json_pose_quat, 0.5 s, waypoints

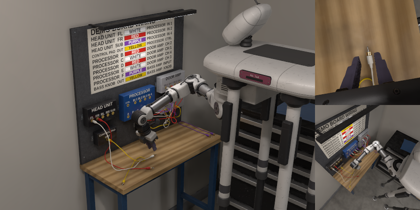R 648 86 61, 1 -42 -91, -100 -3 1, 26. Camera -781 1483 1117, 65 -66 -38, -71 -71 0
{"arm": {"position": [0.648, 0.086, 0.061], "rotation": [0.150, 0.703, -0.679, 0.151], "gripper": 0.026}}

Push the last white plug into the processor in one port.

{"arm": {"position": [0.647, 0.090, 0.027], "rotation": [0.152, 0.693, -0.689, 0.149]}}
